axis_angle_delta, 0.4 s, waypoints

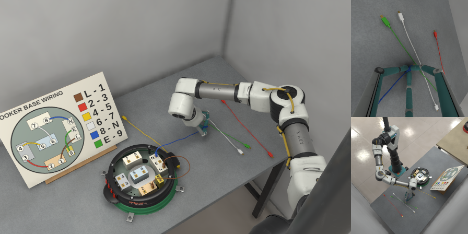R 636 -358 15, 12 -51 -85, -75 -61 26, 8, tips 0 -11 200, 9 5 199, -10 5 200. Base. Camera -43 218 1127, 54 -34 -77, -52 -85 1

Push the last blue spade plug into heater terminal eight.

position: 0.2 -1.2 -0.2; rotation: -0.98 -0.20 -0.03 10.8; gripper: 1.0; thumb: 0.0 -0.2 0.1; index: 0.0 0.0 0.0; middle: 0.0 0.1 0.1
base: 0.0 0.0 0.0
